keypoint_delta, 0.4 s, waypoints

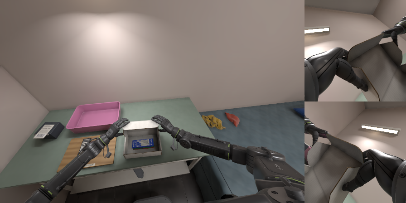R 26 561 380, -67 54 50, -44 -84 32, 81, tips 14 -7 103, 18 89 104, 3 89 105, -11 90 103, -24 88 86. L -169 560 356, 56 54 62, -37 84 -40, 81, tips 12 10 104, 19 -89 104, 3 -90 105, -10 -90 102, -24 -88 86. Base. Head -9 43. Camera 756, 0 68 73, 100 0 0

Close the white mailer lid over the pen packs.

R504514508490504463468518425t502500500i500500500m500500500r500500500l500500500 L494517506514507469547513439t504499500i500499500m500500500r500500500l500501500 B500500500
